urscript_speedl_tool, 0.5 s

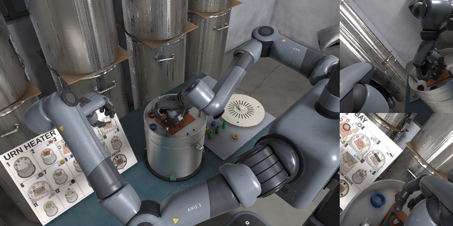R -14 747 711, -5 100 4, -78 -7 63, 12, tips 17 26 108, 25 63 109, 6 45 66, -13 42 59. L -196 619 598, 18 94 30, -49 35 -80, 20, tips 17 -29 123, 25 -65 125, 6 -65 124, -14 -66 121. Base. Camera 991, 0 70 71, 100 0 0

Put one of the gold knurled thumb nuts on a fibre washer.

speedl(in_tool([0.000, 0.003, -0.059, 0.00, 0.00, 0.00]), a=5) # right
rq_move(222) # right
set_thumb([0.000, 0.006, -0.002]) # right
set_index([0.000, 0.000, 0.000]) # right
set_middle([0.000, -0.002, 0.010]) # right
set_ring([0.000, -0.002, 0.010]) # right
speedl(in_tool([0.000, 0.000, 0.000, 0.00, 0.00, 0.00]), a=5) # left
rq_move(202) # left
set_thumb([0.000, 0.000, 0.000]) # left
set_index([0.000, 0.000, 0.000]) # left
set_middle([0.000, 0.000, 0.000]) # left
set_ring([0.000, 0.000, 0.000]) # left
set_base([0.000, 0.000, 0.000])
